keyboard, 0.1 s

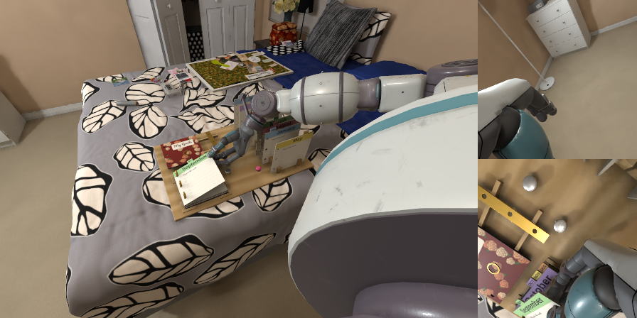R -88 522 536, -87 22 -45, 20 97 10, 9, tips 21 44 153, 33 74 154, 9 74 154. L -712 223 -62, 0 100 0, 87 0 -50, 119, tips 22 14 152, 30 -130 154, 6 -130 154. Base. Head -60 45. Camera 1297, 0 71 71, 100 0 0

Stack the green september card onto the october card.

R> d1 f2 w1 i1 l1 x1
